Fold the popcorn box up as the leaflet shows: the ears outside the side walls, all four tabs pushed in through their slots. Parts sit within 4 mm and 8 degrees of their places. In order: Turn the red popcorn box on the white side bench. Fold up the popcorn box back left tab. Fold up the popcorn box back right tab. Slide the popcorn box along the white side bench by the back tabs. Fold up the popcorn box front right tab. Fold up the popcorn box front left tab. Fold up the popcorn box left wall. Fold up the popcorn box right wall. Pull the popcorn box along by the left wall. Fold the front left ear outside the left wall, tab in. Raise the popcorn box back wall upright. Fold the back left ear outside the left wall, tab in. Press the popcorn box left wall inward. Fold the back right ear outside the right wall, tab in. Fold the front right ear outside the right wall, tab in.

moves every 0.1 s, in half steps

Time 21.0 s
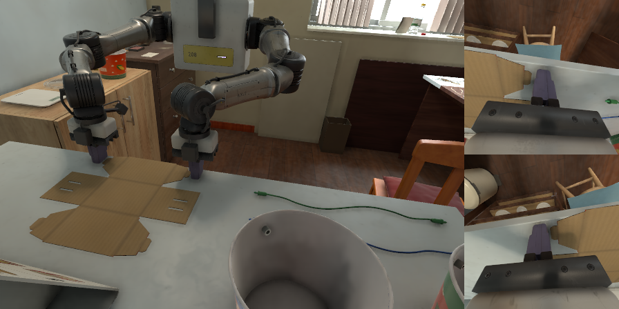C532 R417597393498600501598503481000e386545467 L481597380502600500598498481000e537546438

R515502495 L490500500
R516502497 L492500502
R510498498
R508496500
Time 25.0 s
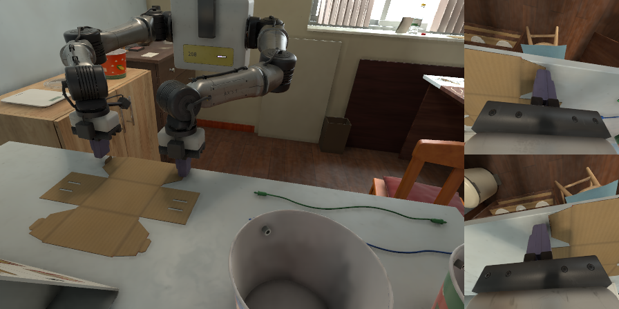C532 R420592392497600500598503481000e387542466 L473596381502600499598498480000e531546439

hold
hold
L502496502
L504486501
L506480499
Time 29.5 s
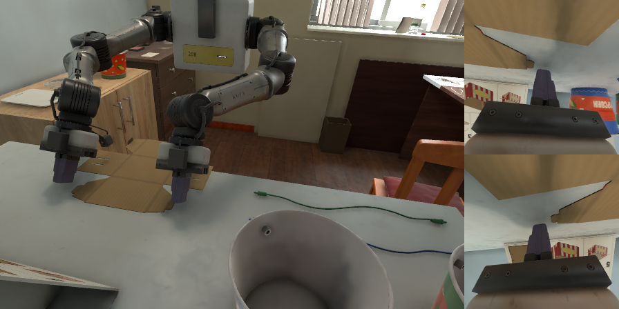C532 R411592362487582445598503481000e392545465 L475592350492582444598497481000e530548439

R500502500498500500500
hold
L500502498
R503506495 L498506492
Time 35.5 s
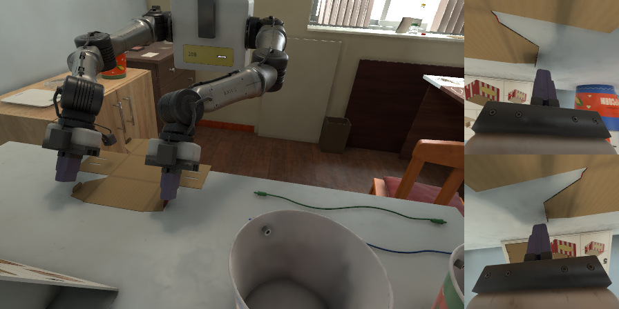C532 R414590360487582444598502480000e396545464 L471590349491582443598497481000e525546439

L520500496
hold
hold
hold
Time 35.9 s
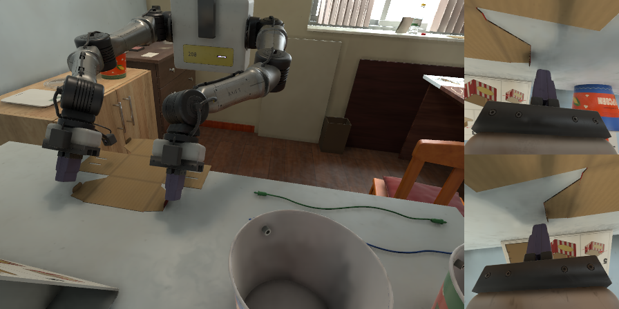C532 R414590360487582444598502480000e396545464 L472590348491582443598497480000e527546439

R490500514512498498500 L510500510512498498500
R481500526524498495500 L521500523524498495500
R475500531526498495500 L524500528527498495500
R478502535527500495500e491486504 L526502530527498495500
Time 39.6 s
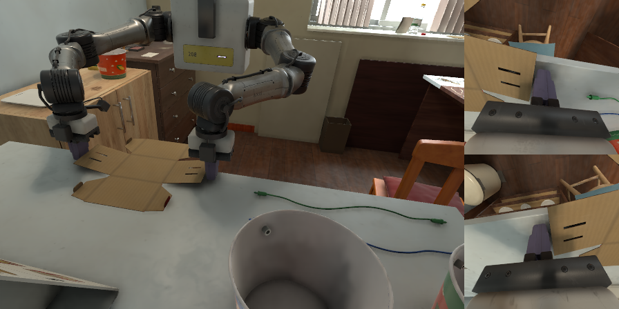C532 R405596393497600500598503482000e379545470 L491596378503600500598497482000e544547439

hold
R500500500
hold
hold
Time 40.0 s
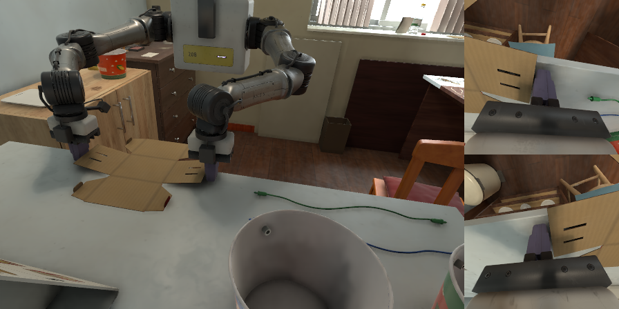C532 R405596393497600500598503482000e379545470 L490596378503600500598497482000e544547439

R510502500 L492500502
R520502498 L486502503
R520488496498500492500
R520472496497500482500
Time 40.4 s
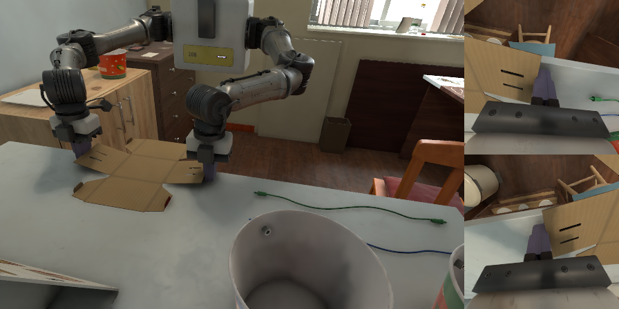C532 R408595393501600499598499482000e379545470 L490596378503600499598497483000e543548439

R524464497495500474500
R530464496494498469500
R538464495493498465500
R544466494493500465500
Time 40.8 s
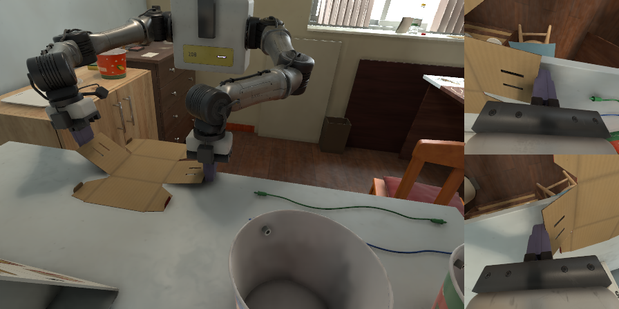C532 R413586392524597495595475483000e376545472 L490596378503600499598497482000e543548439

R548468493493500465500
R551472492493500465500
R557486491496500470500
R559496489496500478500e519510492 L498500500
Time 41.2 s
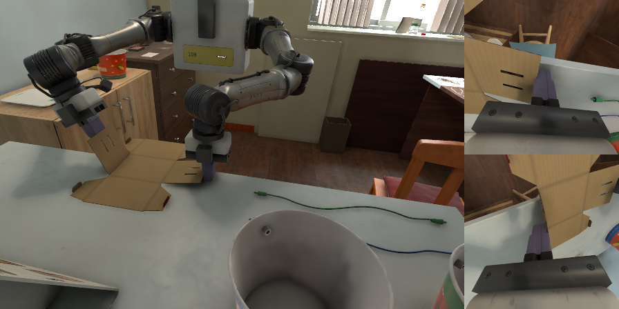C532 R424581390546588491587453484000e377548472 L489597378503600499598497482000e543548439

R563510488497500486500
R557522489
R545532491
R533538494
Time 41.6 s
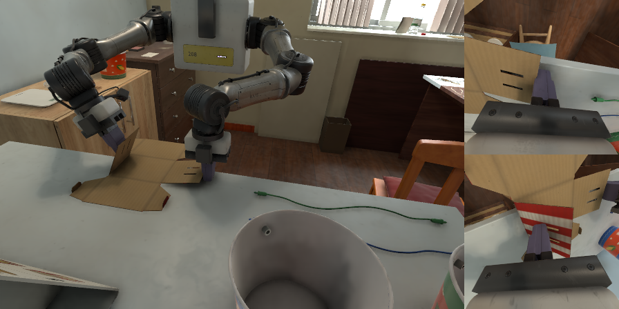C532 R436586388549586491585450484000e384551469 L489596378503600500598497482000e542548439

R524540495
R514540497
R506536499
R502528500
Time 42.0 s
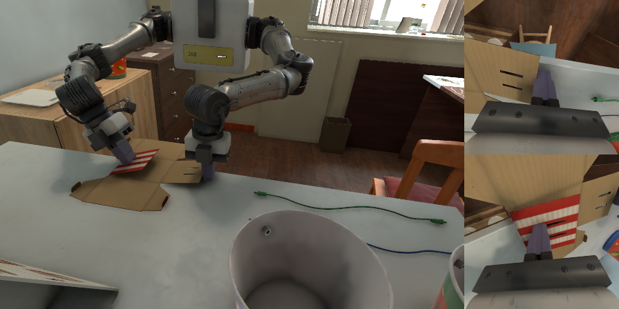C532 R439594387549586491585450484000e387555468 L489596378503600500598497482000e542548439

R500516500 L496500501
L490498502500502502500
L488486502502502508500
L487474505503500518500
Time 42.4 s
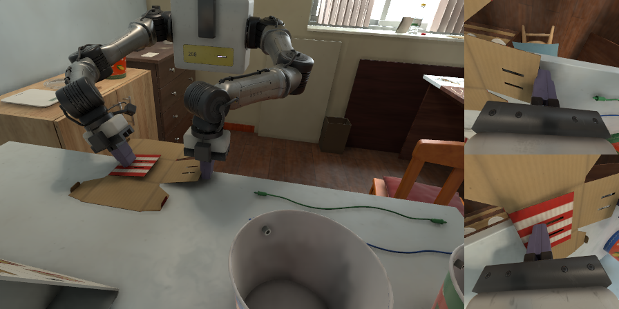C532 R439595387550586491585450484000e387556468 L487594378498600500598502482000e542547439

L481466506505500526500
L475464507506500529500
L467464508506500533500
L461464510507500535500
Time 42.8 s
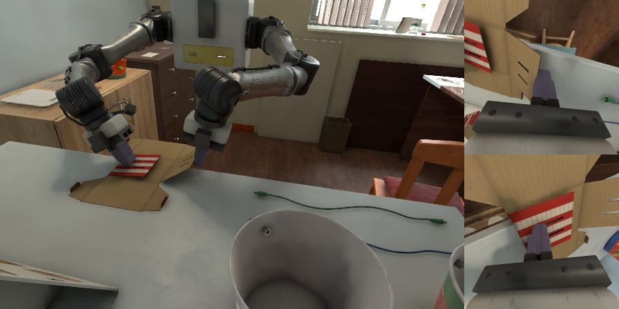C532 R438595387549586491585450484000e387556468 L482586379475597504595525483000e546547439

L455466511507502535500
L451470509507500535500
L445484511506500529500
L443498511504500522500
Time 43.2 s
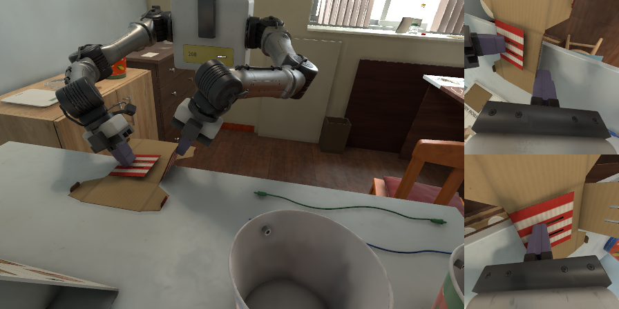C532 R438595387549586491585450484000e387556468 L471581381453588509587547483000e545550439

L441512513e472510501
L445522513e465506499
L455532509e465510501
L467540506
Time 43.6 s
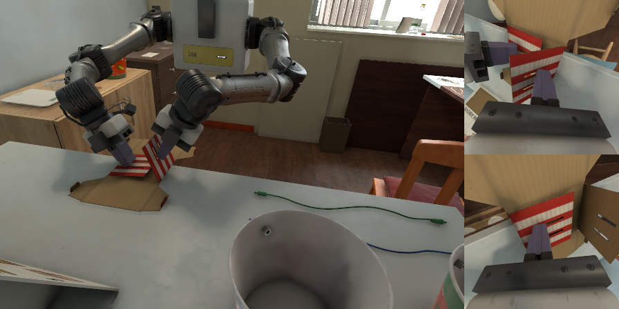C532 R438595387550586491585450484000e387556468 L459586383451587509585550484000e538553439

L479542506
L487540505
L491530504
L492518502
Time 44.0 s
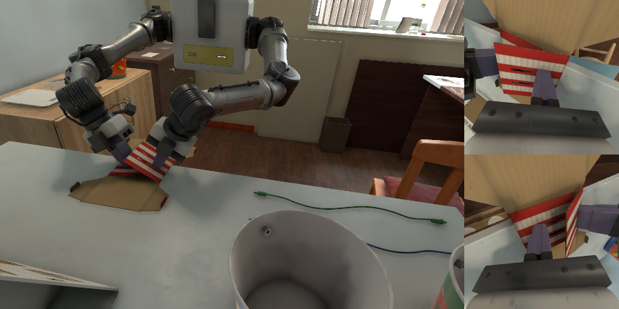C532 R438595387550586491585450484000e387556468 L456593384451587509585550484000e534556440

hold
L500504502
hold
L502502502
R498500502 L512488500
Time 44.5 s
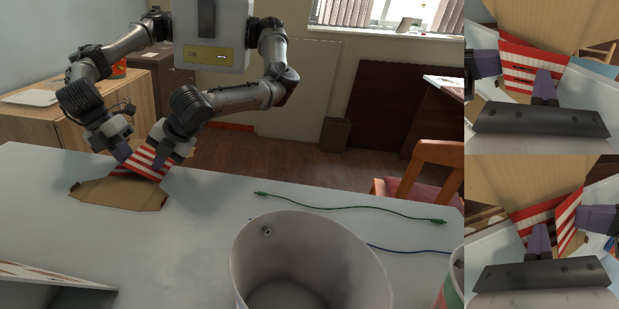C532 R438595387550586491585450484000e387556468 L456593384451587509585550484000e534557440

R493492503 L526472497
R489478504500500502500 L531460494
R486464503501500506500 L529458492499500496500
R482452501503500514500 L535458491498500488500
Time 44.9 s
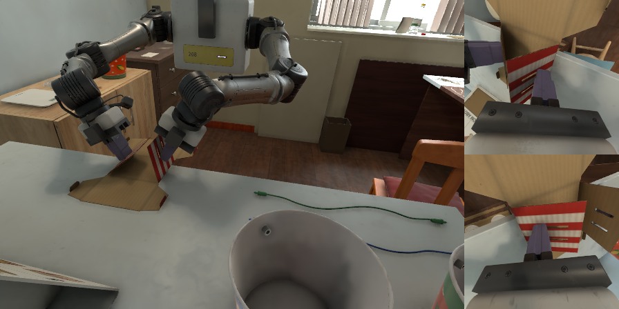C532 R436589388546588491587453484000e386553469 L463585383453588509586548484000e539553440

R476444505504498520500e493448495 L545460491496500480500
R467438506505500526500 L555454489495500474500
R463436507506500529500 L551446492494500471500
R484440503506500533500 L525440505494500469500
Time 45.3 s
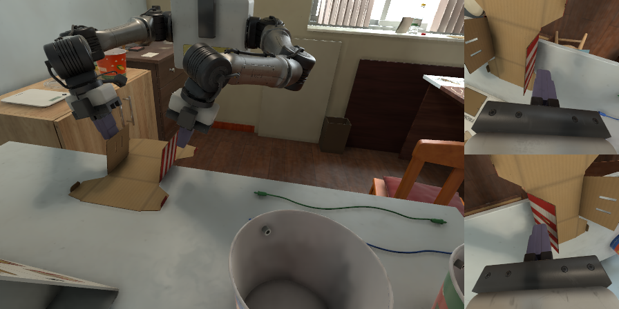C532 R429576389528596495594472483000e385541467 L474574381471596505594529482000e542544438

R510450498506500533500 L497444517494500471500e481442496
R516472497504500522500 L490466514496500480500e481460498
R508492498 L497488507
hold
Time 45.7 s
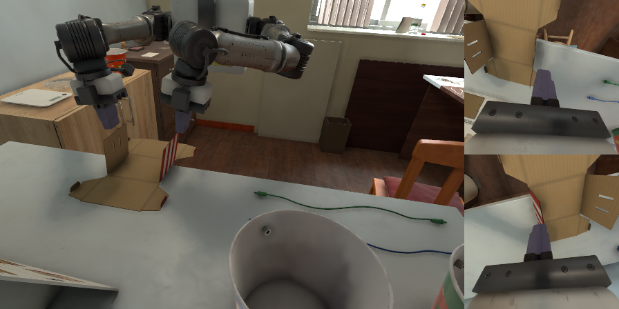C532 R431571389515599497597484482000e391534464 L473568384483598503597517482000e539536438

hold
R506500499490500512540 L492494510498516500540
R511498496478502523500 L488486521496532501540
R512498498476502525500 L491482526496536501540
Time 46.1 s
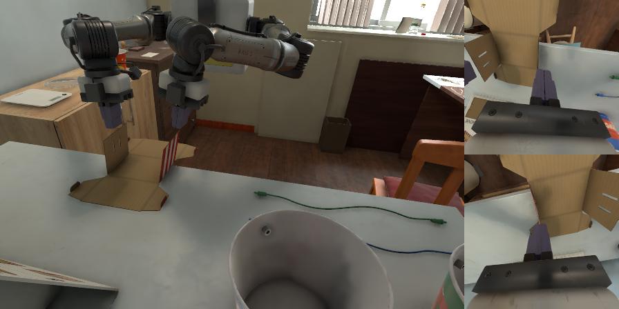C532 R433570388504599486598493482003e390533465 L471566387483598503593517467004e539536438

R508500498480502522500 L497482527494536501540
R504504497488502512500 L497484527494536503540
R502512500 L497488529494536503533
R500524500 L495492529494536501500
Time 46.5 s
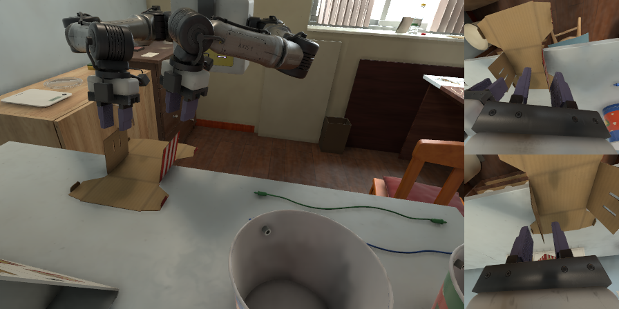C532 R434572388496598479598500482039e389533465 L470563393482598503580516442040e543536438

R498532500 L496494531494536501500
R494536501e493512503 L494496534494536503500
R490532502 L494496532494534503500
R492518502 L496496519496520501500
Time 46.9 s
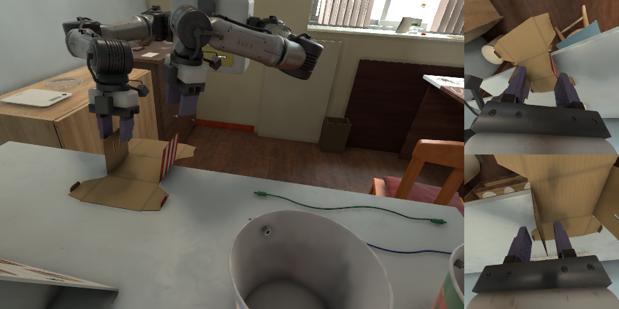C532 R432579389496598480598500481040e388536466 L469562400482598503562514423050e546536438

L499498506500506500500
hold
R502500500
hold
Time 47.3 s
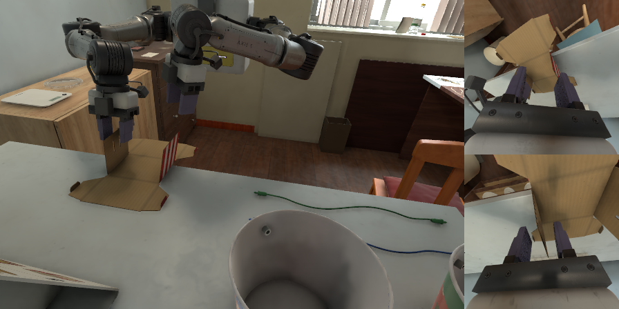C532 R432579388496598479598500482040e388536466 L469561400482598504561514422050e546536438

hold
R494502501500500500460 L497498515496516501500
R490502502 L494496530494530503500
R492502502 L490498534494536503500e508498500
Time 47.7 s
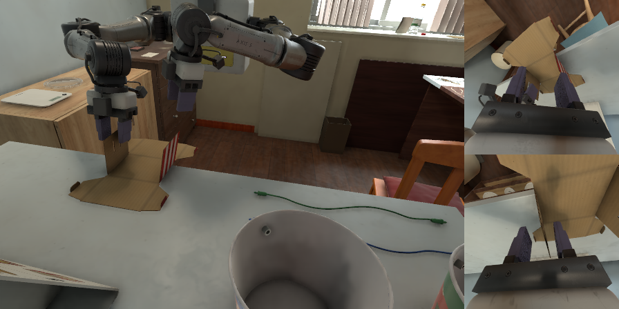C532 R431580389496598479598500482040e387536466 L468561404481598504549513414050e547537438

L490498532494536501500
L492496530493536503500
L493498526494534503500
L495500515496520501500
